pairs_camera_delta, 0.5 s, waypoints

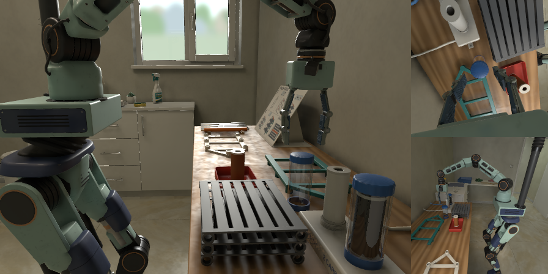R 246 -1 709, 0 97 24, -100 -1 3, 76. Base. Camera 354, -1 -97 -23

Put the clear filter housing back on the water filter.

position x=-2 y=+56 z=+13 rotation rx=-0.3 ry=+0.1 rz=-0.4 | base forward=+0 left=+0 turn_left=+0.0
